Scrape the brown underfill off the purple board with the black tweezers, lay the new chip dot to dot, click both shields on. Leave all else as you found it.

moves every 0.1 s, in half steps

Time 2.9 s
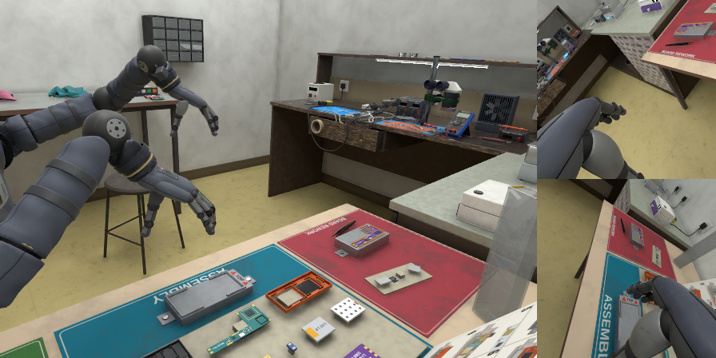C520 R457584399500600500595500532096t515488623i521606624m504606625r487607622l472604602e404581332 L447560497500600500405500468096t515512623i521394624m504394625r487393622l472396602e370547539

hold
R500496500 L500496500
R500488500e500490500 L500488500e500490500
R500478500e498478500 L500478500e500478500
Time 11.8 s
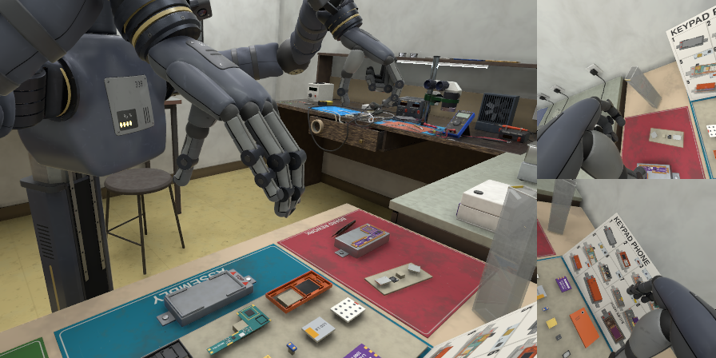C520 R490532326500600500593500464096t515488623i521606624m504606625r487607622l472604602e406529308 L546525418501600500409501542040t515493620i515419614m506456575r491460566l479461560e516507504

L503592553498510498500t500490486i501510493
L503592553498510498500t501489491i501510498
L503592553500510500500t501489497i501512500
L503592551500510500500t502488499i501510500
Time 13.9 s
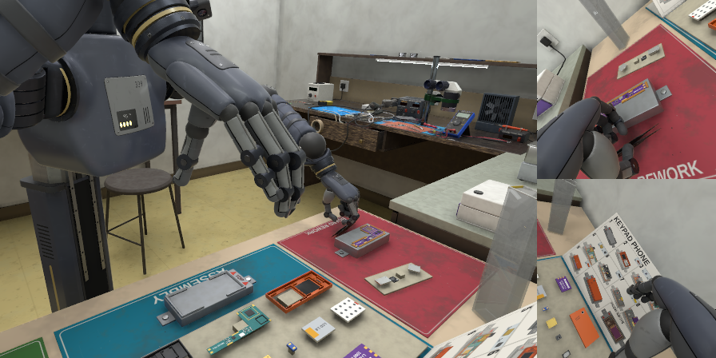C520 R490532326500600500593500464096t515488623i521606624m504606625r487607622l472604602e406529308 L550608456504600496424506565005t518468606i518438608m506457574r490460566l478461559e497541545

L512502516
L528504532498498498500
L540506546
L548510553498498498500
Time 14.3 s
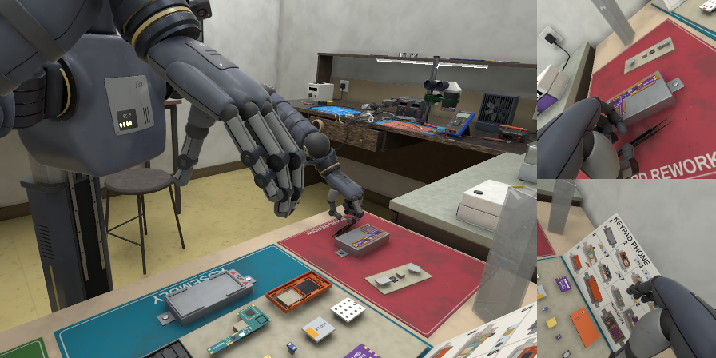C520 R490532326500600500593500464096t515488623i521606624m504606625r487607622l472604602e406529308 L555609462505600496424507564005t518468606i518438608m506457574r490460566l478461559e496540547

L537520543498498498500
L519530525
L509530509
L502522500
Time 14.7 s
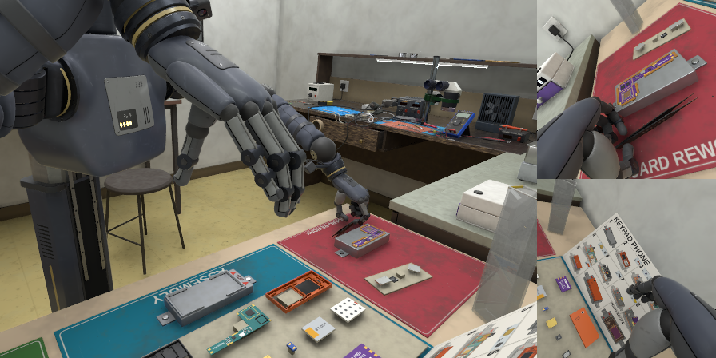C520 R490532326500600500593500464096t515488623i521606624m504606625r487607622l472604602e406529308 L561614468506600495423508563005t518468606i518438608m506457574r490460566l478461559e495541547

L500510500
hold
hold
L502502498502500502500t500496500i500504500
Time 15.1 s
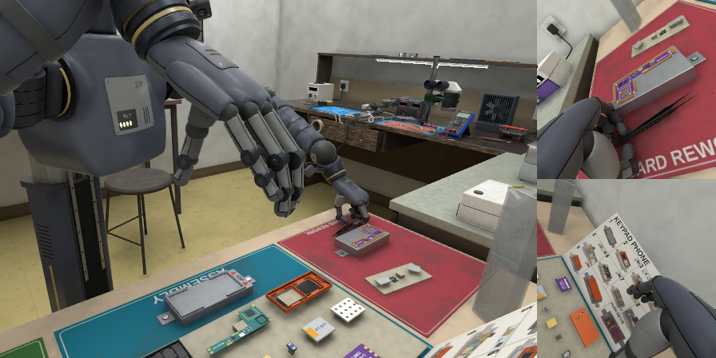C520 R490532326500600500593500464096t515488623i521606624m504606625r487607622l472604602e406529308 L561616468506600495423508563005t518468606i518438608m506457574r490460566l478461559e495541547

L502502498505500507500i500505500
hold
Lt500497500i501505500
Li501505500
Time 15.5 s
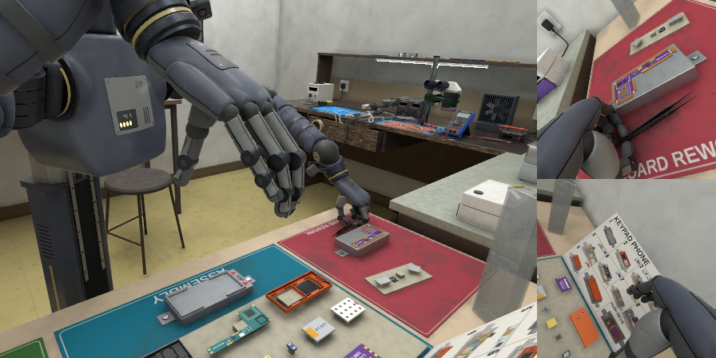C520 R490532326500600500593500464096t515488623i521606624m504606625r487607622l472604602e406529308 L561616468503600497423504564000t518464606i518443608m506457574r490460566l478461559e496541545

Li501505500
L496500503t500501500i500502500
L491498507t500500499i500501499r500500499
L487500510t500497498i500503498m500500497r500500497l501500498
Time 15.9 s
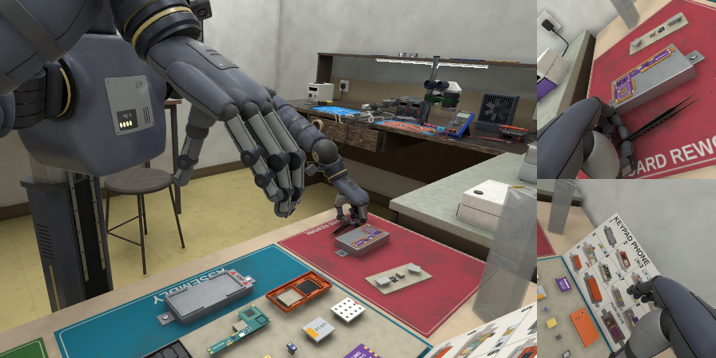C520 R490532326500600500593500464096t515488623i521606624m504606625r487607622l472604602e406529308 L560616469503600497423504564000t517464606i519446608m506457574r490460566l478461559e496541546

L487500510t501495497i501505497
L489500509m500500497r500500497l501500497
L493500507t501495498i501505497m500500497r500500497
L496500503m500500497l500500498
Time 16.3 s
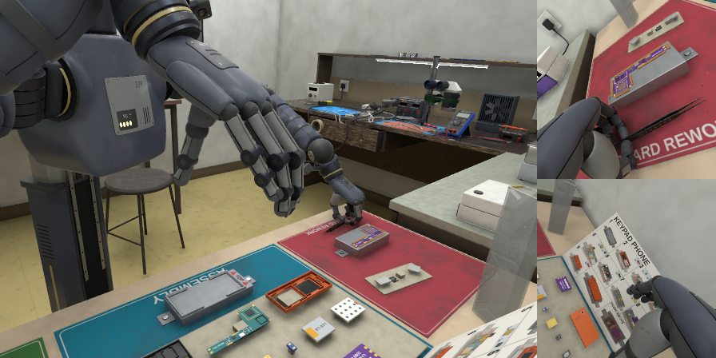C520 R490532326500600500593500464096t515488623i521606624m504606625r487607622l472604602e406529308 L558616471503600497423504564000t518463605i519447607m506457570r490460562l479461556e494540548

Lm500500497r500500497l500500498
Lt501494498m500500497r500500497l500500498
Lm500500497l500499498
Lt501496498i501504498
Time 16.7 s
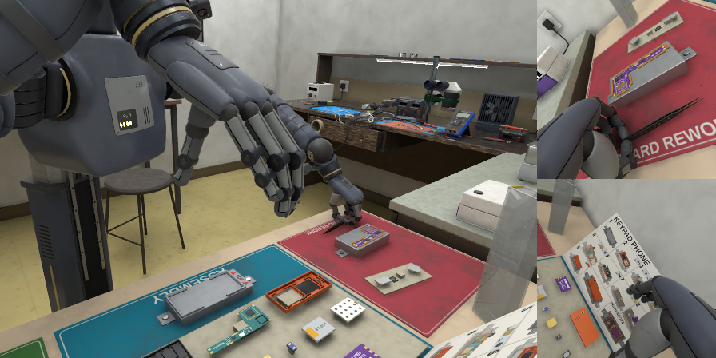C520 R490532326500600500593500464096t515488623i521606624m504606625r487607622l472604602e406529308 L557616471503600497423504564000t518463606i519447607m506456567r491460559l479460554e494540549

Lt500499499i500502499m500500501r500500501l500500501
Lt500501500i500499500m500500502
Lt500503500i500498500
Lt500504501i500496500
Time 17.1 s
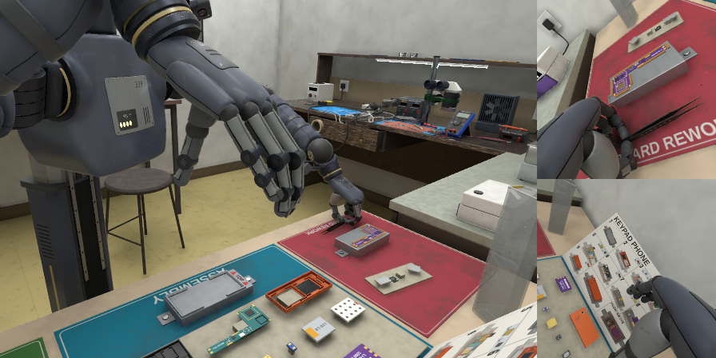C520 R490532326500600500593500464096t515488623i521606624m504606625r487607622l472604602e406529308 L557616471503600497423504564000t517464606i519446608m506457567r491460560l479460555e494540549

Lt500505501i499496500
Lt500505500i499492500m500500503r500500502l500500502
Lt500504501m500500502r500499503l500501503
Lt500504500i499495500m500500502r499499503l500501504
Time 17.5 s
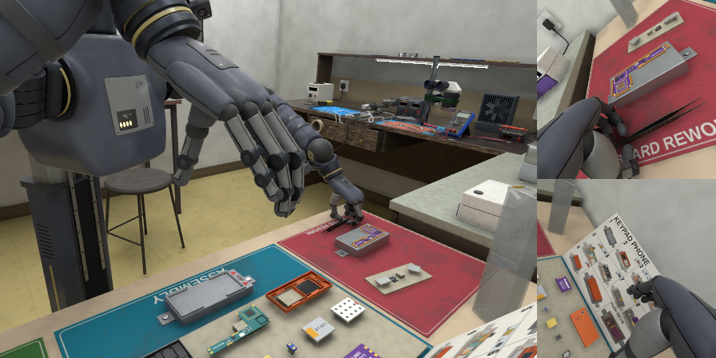C520 R490532326500600500593500464096t515488623i521606624m504606625r487607622l472604602e406529308 L558616471503600497423504564007t517469606i518438608m506457570r491460562l478461556e494540549

Lt500502500m500500504r499499503
L498500498t500501500r500500502
L486498486500502500500t500500501m500500502r500500502
L470496470500504500500m500500502
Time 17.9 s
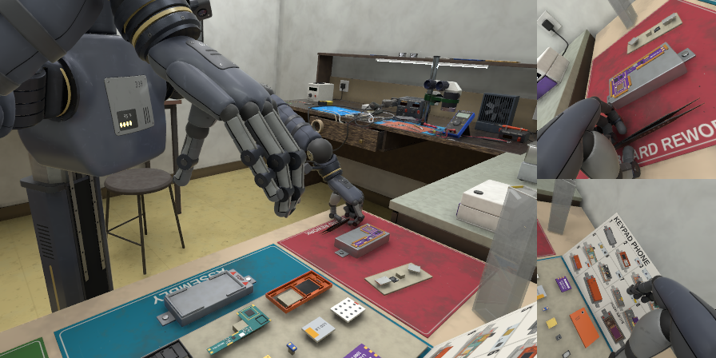C520 R490532326500600500593500464096t515488623i521606624m504606625r487607622l472604602e406529308 L556616469503600497423504564009t517471606i518436608m506457573r490459565l478461559e494540549

L455496456500506500500t500499500e507502491
L450500449500510500500l501500501
L461504459500508500500
L477508477500504500500r500501501
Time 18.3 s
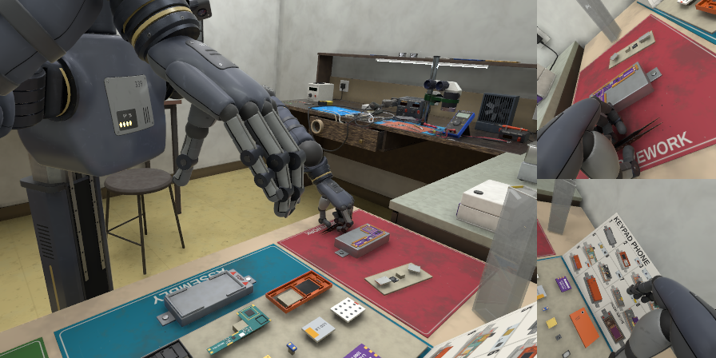C520 R490532326500600500593500464096t515488623i521606624m504606625r487607622l472604602e406529308 L547616460503600497427504568008t517470606i518436608m506457574r490459566l479461560e495542547

L491504491500502500500
hold
Lt501500501
hold
L498502500t501497501i500504500
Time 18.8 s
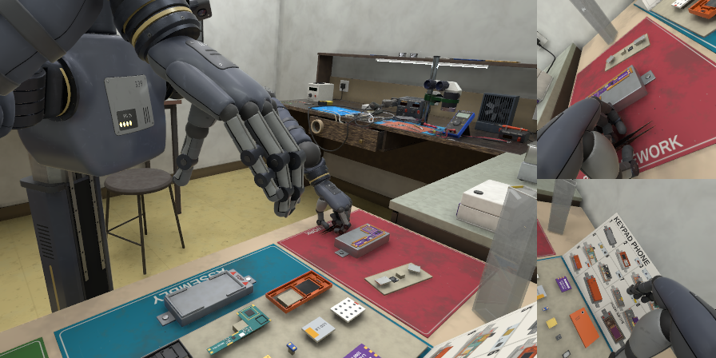C520 R490532326500600500593500464096t515488623i521606624m504606625r487607622l472604602e406529308 L546616459503600497428504569008t517469606i518436608m506457574r490460567l479461560e495542546

L498500502t501496501i501505500
L496498501
Lt501497500i501505500
Li500505500
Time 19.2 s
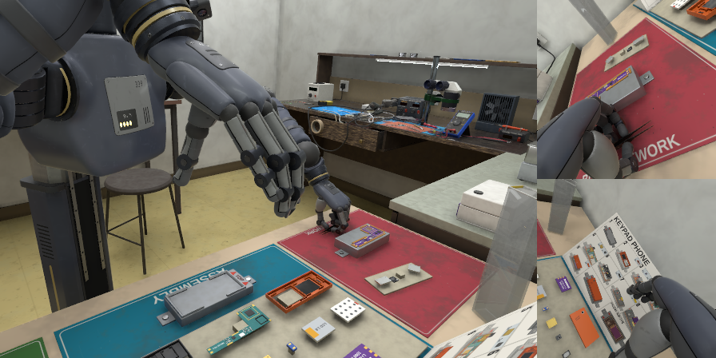C520 R490532326500600500593500464096t515488623i521606624m504606625r487607622l472604602e406529308 L545616459503600497428504569000t518465607i519442608m506457574r490460567l479461560e495542547

Lt500498500i500505500
Lt500498500i501505500
Lt500502500i500501500
Lt501493495i502508495m500500498r500499498l500499498
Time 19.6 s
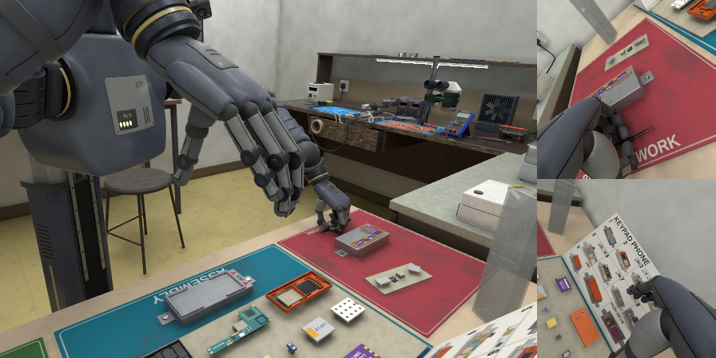C520 R490532326500600500593500464096t515488623i521606624m504606625r487607622l472604602e406529308 L545616459503600497428504569000t518465607i519446608m506457574r490460566l479461560e495542547

Lt502484489i503514489m500500497r500500497l500500497
Lt503478485i504519485m500500497r500500497l501500497
L500498502t503481487i503517486m500500497r500500497l501500497
Lt503478486i504520485m500500497r500500497
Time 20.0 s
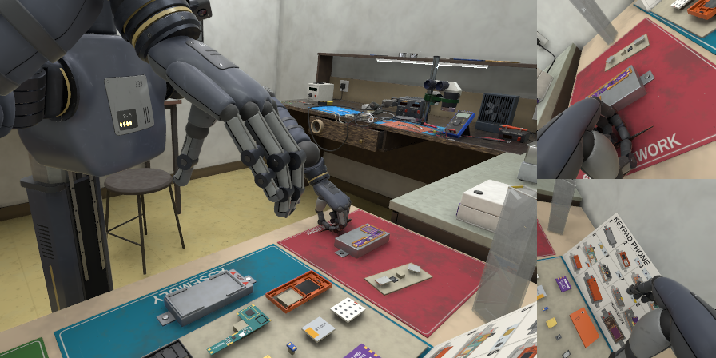C520 R490532326500600500593500464096t515488623i521606624m504606625r487607622l472604602e406529308 L545616459503600497428504569000t518462605i520448607m506457571r490460563l479461556e495542547

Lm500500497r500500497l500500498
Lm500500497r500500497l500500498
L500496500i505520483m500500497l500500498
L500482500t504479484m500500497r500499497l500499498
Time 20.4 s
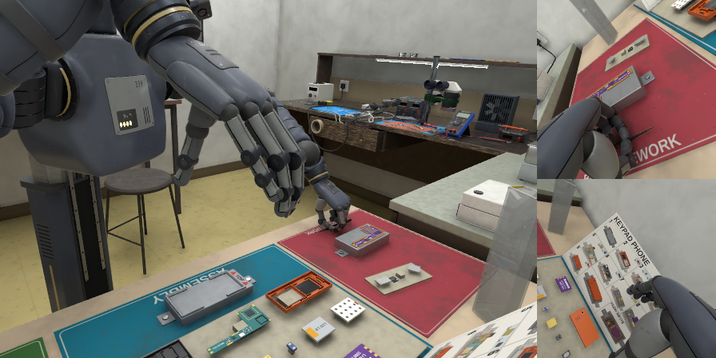C520 R490532326500600500593500464096t515488623i521606624m504606625r487607622l472604602e406529308 L545615459503600497428504569000t517461606i519448608m506457567r490460559l479461554e495542547

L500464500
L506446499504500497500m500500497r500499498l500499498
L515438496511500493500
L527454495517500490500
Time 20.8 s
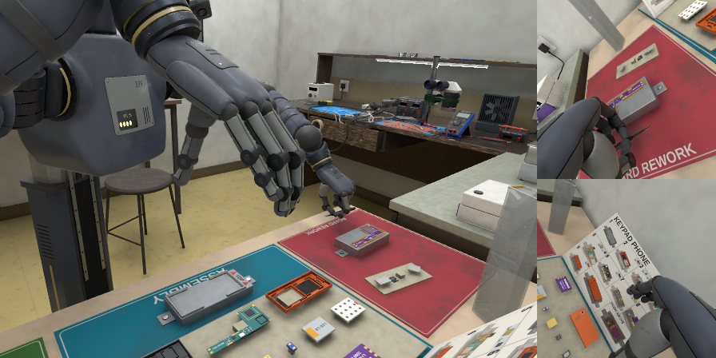C520 R490532326500600500593500464096t515488623i521606624m504606625r487607622l472604602e406529308 L548603459507600502428503569000t517461605i519448608m507457564r490459557l478460552e495538547

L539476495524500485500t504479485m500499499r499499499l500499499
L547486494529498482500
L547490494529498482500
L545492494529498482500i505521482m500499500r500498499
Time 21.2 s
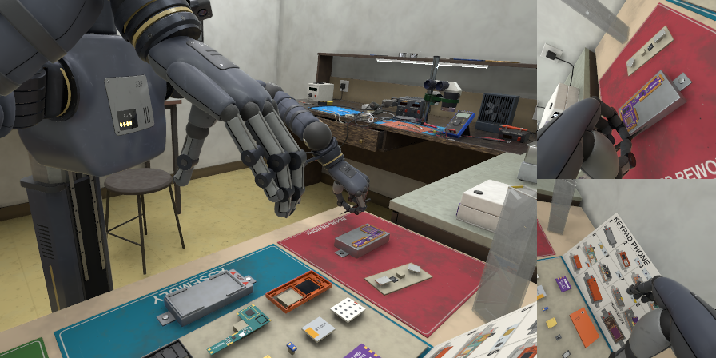C520 R490532326500600500593500464096t515488623i521606624m504606625r487607622l472604602e406529308 L558600458520595523427499568000t517461605i519448608m507456563r490458556l478459551e501538539

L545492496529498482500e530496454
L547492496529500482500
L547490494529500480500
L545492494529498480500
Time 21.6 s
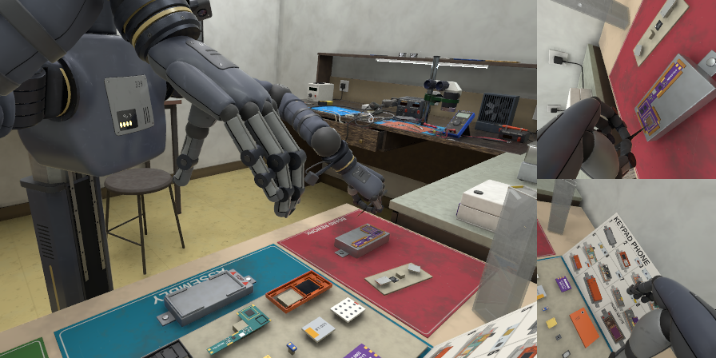C520 R490532326500600500593500464096t515488623i521606624m504606625r487607622l472604602e406529308 L569598458533584543426495567000t517461606i519448608m507455563r490457556l478459551e507538529

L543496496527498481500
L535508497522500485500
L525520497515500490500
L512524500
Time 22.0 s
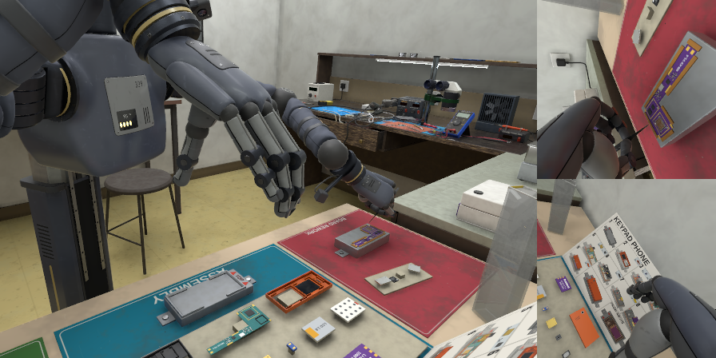C520 R490532326500600500593500464096t515488623i521606624m504606625r487607622l472604602e406529308 L576600458540573555425492565000t517461606i519448608m507455563r490457556l478459551e511540520

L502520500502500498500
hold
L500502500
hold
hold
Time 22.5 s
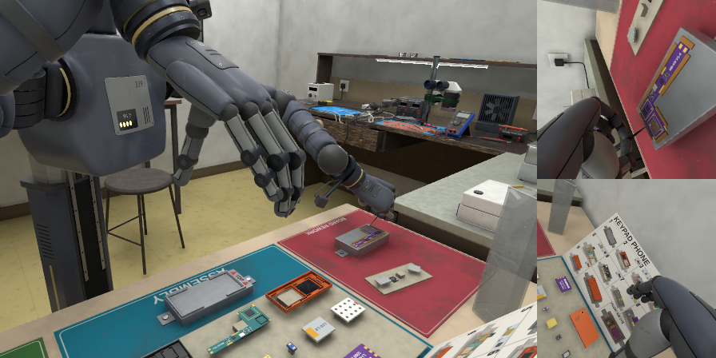C520 R490532326500600500593500464096t515488623i521606624m504606625r487607622l472604602e406529308 L577602458541573555425492566000t517461606i519448608m507455563r490457556l478459551e511541519

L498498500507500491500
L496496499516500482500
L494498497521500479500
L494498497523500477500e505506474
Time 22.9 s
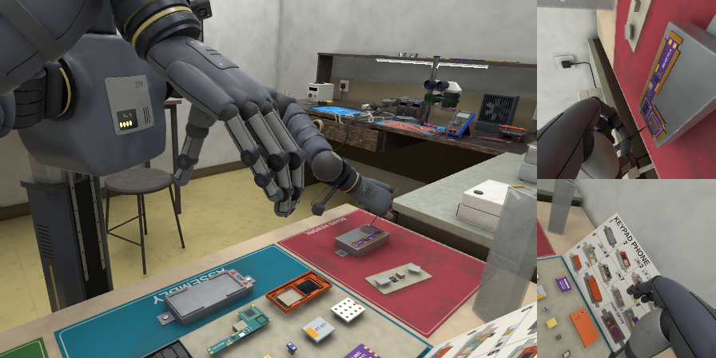C520 R490532326500600500593500464096t515488623i521606624m504606625r487607622l472604602e406529308 L576601458548562562424494565000t517461606i519448608m507455563r490457556l478459551e511543516

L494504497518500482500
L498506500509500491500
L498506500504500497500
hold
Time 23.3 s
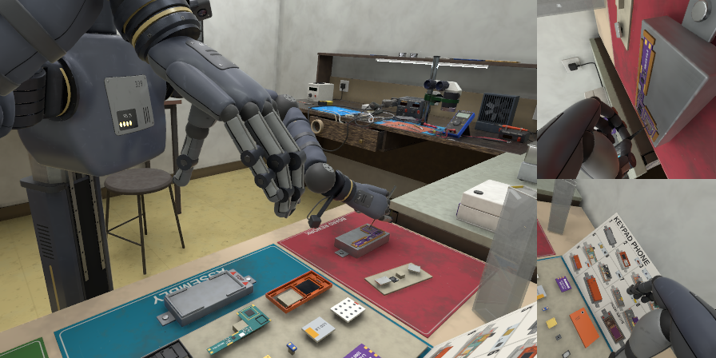C520 R490532326500600500593500464096t515488623i521606624m504606625r487607622l472604602e406529308 L576601457553551567424495564000t517461605i519448608m507455563r490457556l478459551e512544513

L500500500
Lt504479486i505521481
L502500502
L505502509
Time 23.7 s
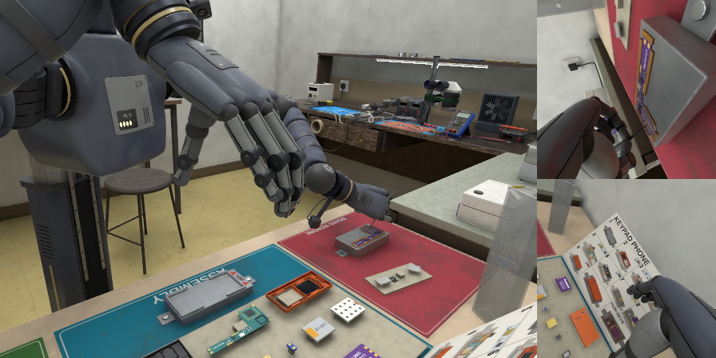C520 R490532326500600500593500464096t515488623i521606624m504606625r487607622l472604602e406529308 L576601458553551567424495565000t517461606i519448608m507455563r490457556l478459551e511544513

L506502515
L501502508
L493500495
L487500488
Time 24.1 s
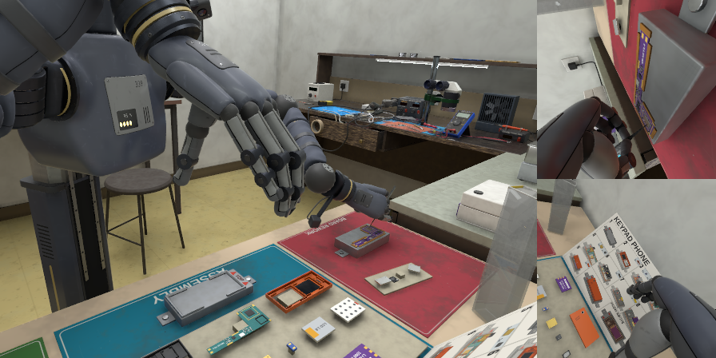C520 R490532326500600500593500464096t515488623i521606624m504606625r487607622l472604602e406529308 L576602458553551567424495564000t517461606i519448608m507455563r490457556l478459551e511544514

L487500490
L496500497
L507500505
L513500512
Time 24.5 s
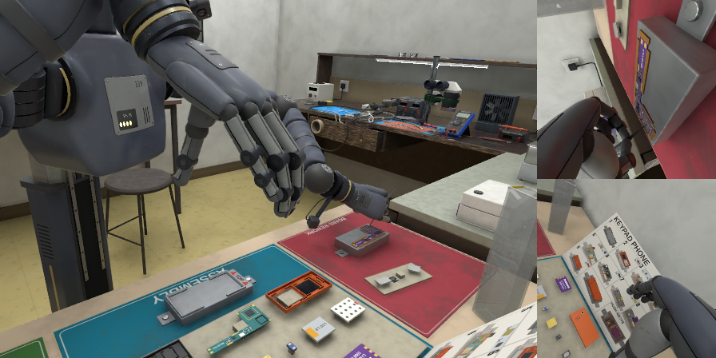C520 R490532326500600500593500464096t515488623i521606624m504606625r487607622l472604602e406529308 L576602458553551567424495564000t517461606i519448608m507455563r490457556l478459551e511545514

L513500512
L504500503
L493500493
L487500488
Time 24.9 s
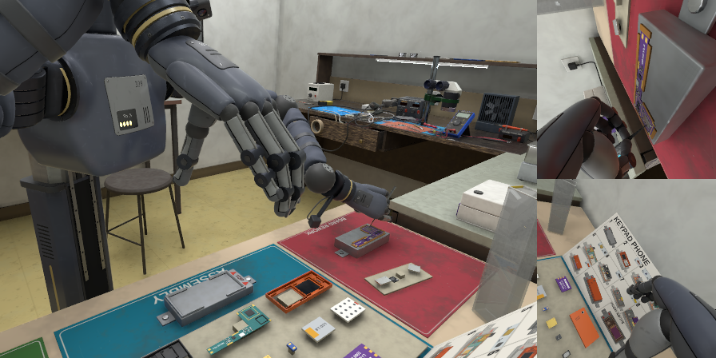C520 R490532326500600500593500464096t515488623i521606624m504606625r487607622l472604602e406529308 L576602458553551567424495564000t517461606i519448608m507455563r490457556l478459551e511545514

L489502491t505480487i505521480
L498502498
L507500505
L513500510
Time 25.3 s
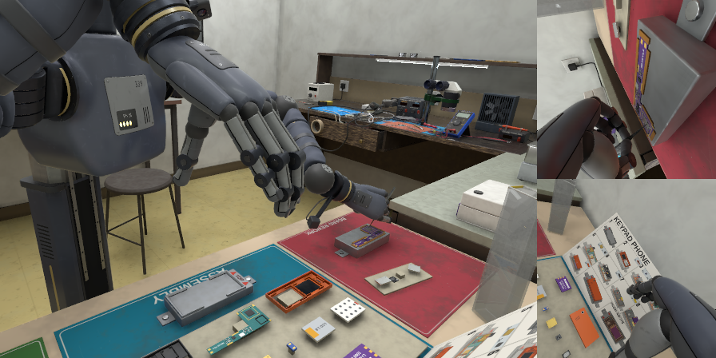C520 R490532326500600500593500464096t515488623i521606624m504606625r487607622l472604602e406529308 L576602458553551567424495565000t518461606i519448608m507455563r490457556l478459551e511545513

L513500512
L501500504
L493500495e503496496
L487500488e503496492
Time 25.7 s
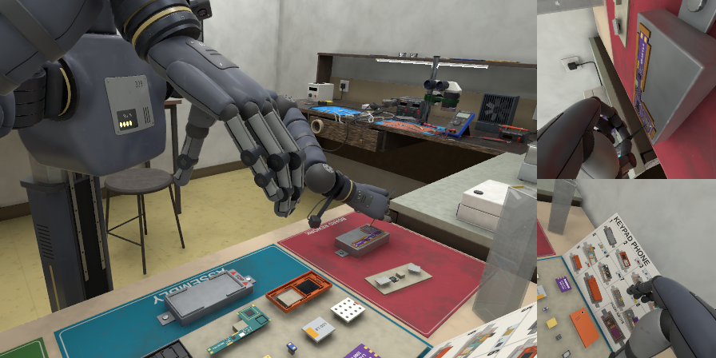C520 R490532326500600500593500464096t515488623i521606624m504606625r487607622l472604602e406529308 L576602459553551567424495564000t518461606i519448608m507455563r490457556l478459551e511544514

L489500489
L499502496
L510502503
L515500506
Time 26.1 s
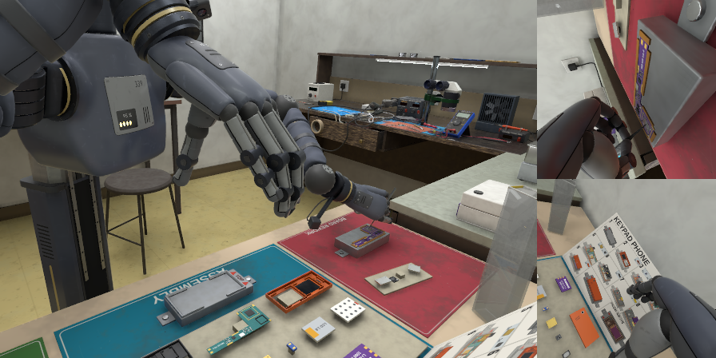C520 R490532326500600500593500464096t515488623i521606624m504606625r487607622l472604602e406529308 L576602458553551567424495564000t518461606i519448608m507455563r490457556l478459551e511544513

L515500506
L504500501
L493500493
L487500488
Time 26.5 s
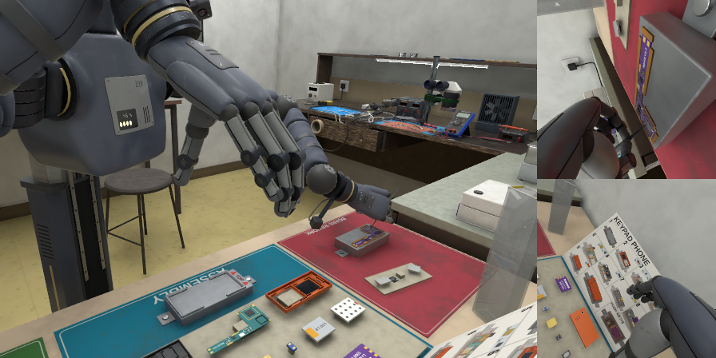C520 R490532326500600500593500464096t515488623i521606624m504606625r487607622l472604602e406529308 L577602457553551567424495564000t518461606i519448608m507455563r490457556l478459551e511544513

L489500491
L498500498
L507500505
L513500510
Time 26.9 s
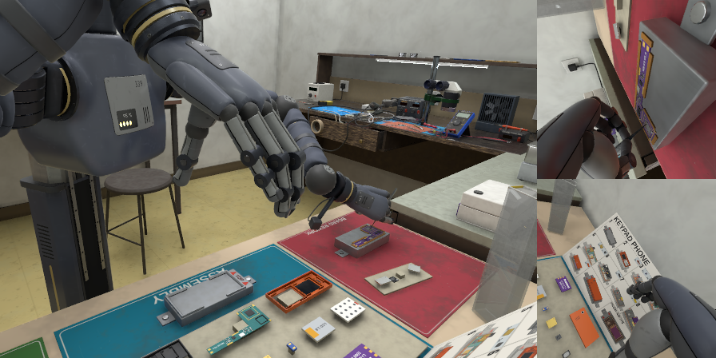C520 R490532326500600500593500464096t515488623i521606624m504606625r487607622l472604602e406529308 L577602457553551567424495565000t518461606i519448608m507455563r490457556l478459551e511545512

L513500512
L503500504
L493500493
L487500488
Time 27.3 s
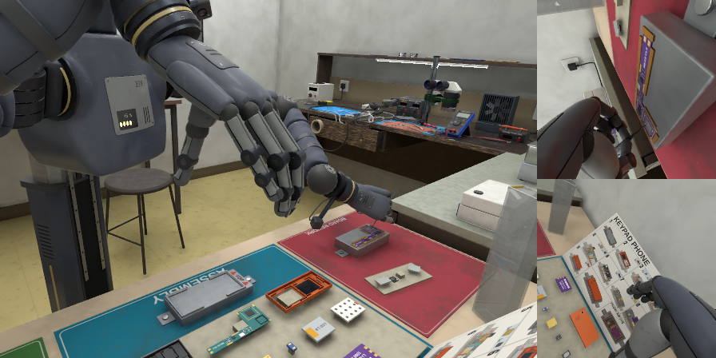C520 R490532326500600500593500464096t515488623i521606624m504606625r487607622l472604602e406529308 L577602457553551567424495564000t518461606i519448608m507455563r490457556l478459551e511545513

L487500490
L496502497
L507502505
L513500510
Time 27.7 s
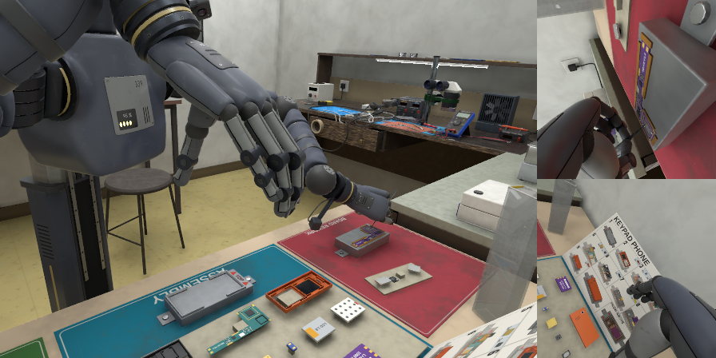C520 R490532326500600500593500464096t515488623i521606624m504606625r487607622l472604602e406529308 L577602457553551567424495565000t518461606i519448608m507455563r490457556l478459551e511545512

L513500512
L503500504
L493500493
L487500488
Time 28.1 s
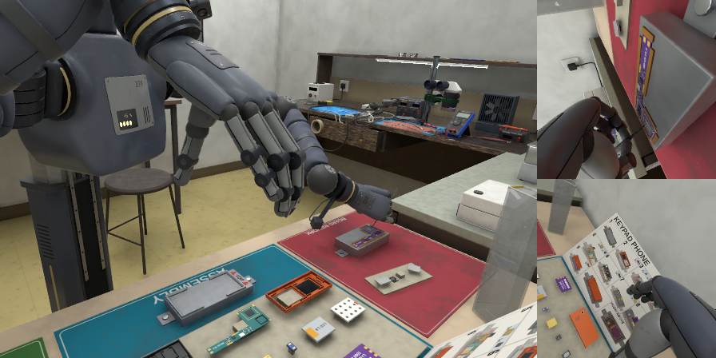C520 R490532326500600500593500464096t515488623i521606624m504606625r487607622l472604602e406529308 L577602457553551567424495564000t518461606i519448608m507455563r490457556l478459551e511545513

L487500490e503498492
L493496495e504492497
L500492500
L505488505
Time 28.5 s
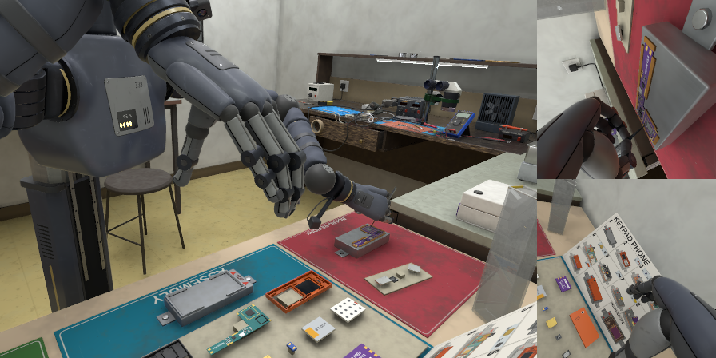C520 R490532326500600500593500464096t515488623i521606624m504606625r487607622l472604602e406529308 L576601457553551567424495564000t518461606i519448608m507455563r490457556l478459551e512544512

L509486507
L507490505
Lt506480488i506521479
hold
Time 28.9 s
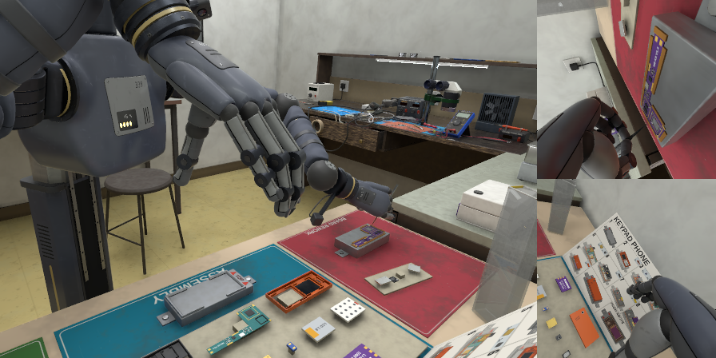C520 R490532326500600500593500464096t515488623i521606624m504606625r487607622l472604602e406529308 L577599457553551567424495564000t518462606i519448608m507455563r490457556l478459551e512543513

hold
L495506507
L490514513t502478485i505519482
L492514511
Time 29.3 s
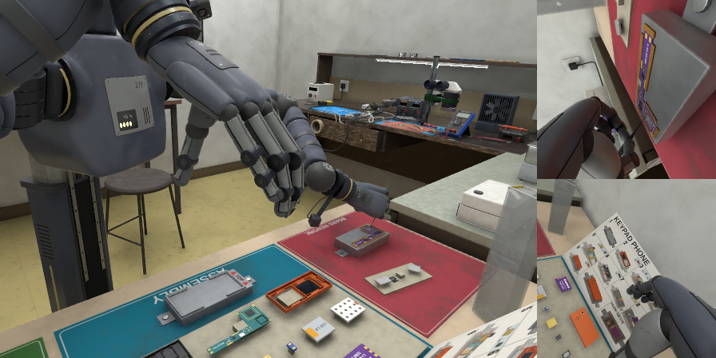C520 R490532326500600500593500464096t515488623i521606624m504606625r487607622l472604602e406529308 L576601459553551567424495564000t521463607i519449607m507455563r490457556l478459551e511544514

L497508504
L496504497500500502500
L493502495
L493500493
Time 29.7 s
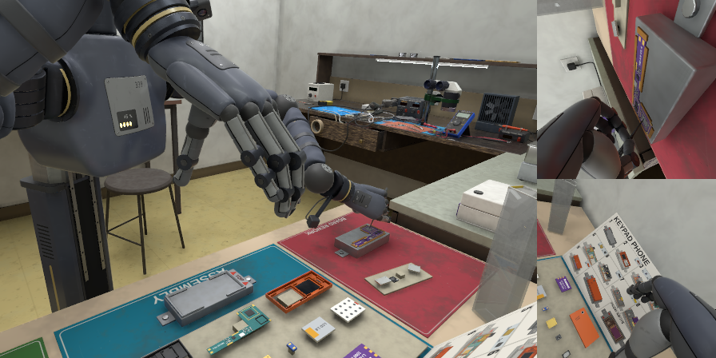C520 R490532326500600500593500464096t515488623i521606624m504606625r487607622l472604602e406529308 L575602459553552567424494564000t521463607i519449607m507455563r490457556l478459551e511544514

L495500495
L500500500
L505500505
L507500507
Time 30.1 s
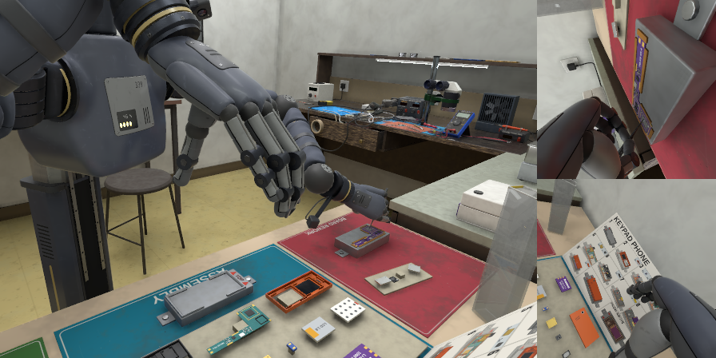C520 R490532326500600500593500464096t515488623i521606624m504606625r487607622l472604602e406529308 L575602459553552567424494564000t521463607i519449607m507455563r490457556l478459551e511544514

L505500505
L502500500
L497500496
L493500495
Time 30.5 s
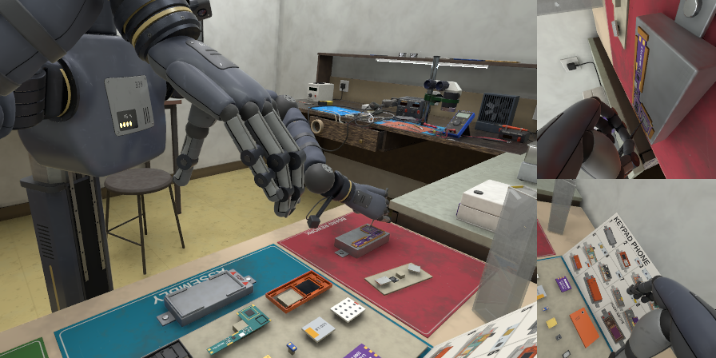C520 R490532326500600500593500464096t515488623i521606624m504606625r487607622l472604602e406529308 L575602458553552567424494564000t521463607i519449607m507455563r490457556l478459551e511544514

L493500495
L498496498
L502492500
L505488505t501477484i505519483
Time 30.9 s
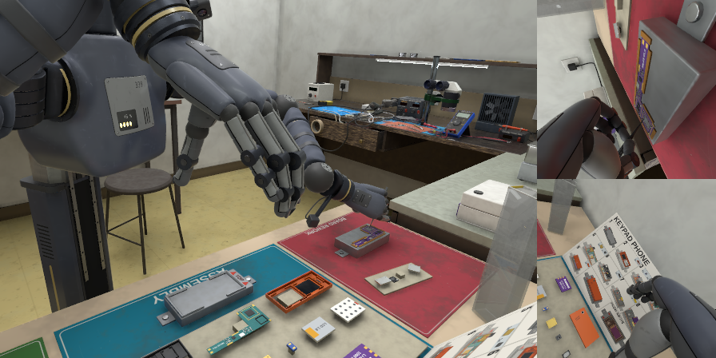C520 R490532326500600500593500464096t515488623i521606624m504606625r487607622l472604602e406529308 L575601458553552567424494564000t521463607i519449607m507455563r490457556l478459551e511544514

L509486509
hold
hold
hold
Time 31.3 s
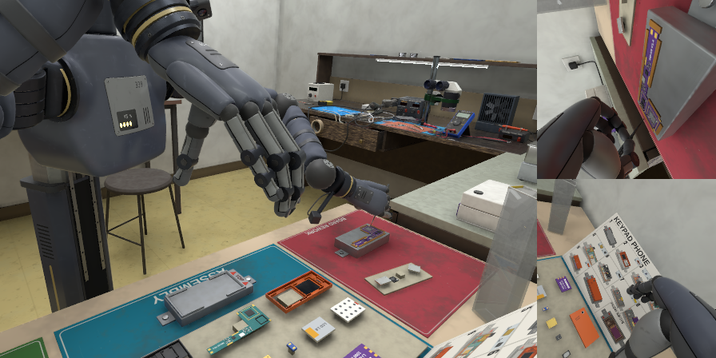C520 R490532326500600500593500464096t515488623i521606624m504606625r487607622l472604602e406529308 L576600459553552567424494564000t521463607i519449607m507455563r490457556l478459551e511543515

L492498503507500493500
L485498506514500486500
L489504505
L498510502
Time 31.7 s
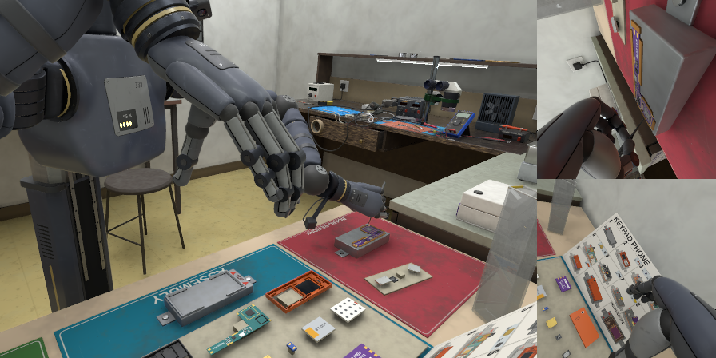C520 R490532326500600500593500464096t515488623i521606624m504606625r487607622l472604602e406529308 L574600460556544570423495564000t521462607i519449607m507455563r490457556l478459551e511545514

L500510502
L500508500
L498504498
L497502496
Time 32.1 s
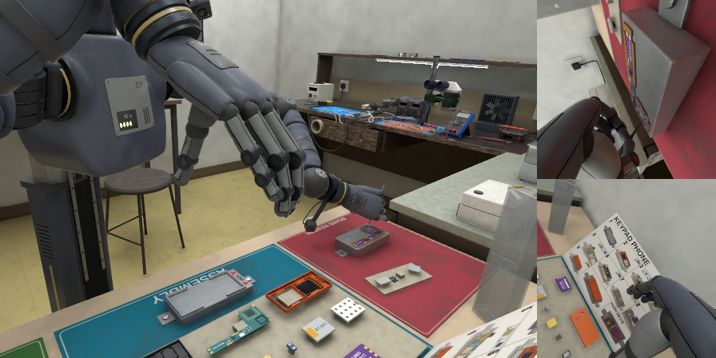C520 R490532326500600500593500464096t515488623i521606624m504606625r487607622l472604602e406529308 L574601460556544570423495564000t521462607i519449607m507455563r490457556l478459551e511545514

L495502493
L495500495
L498498498
L502496502t500477483i505519484
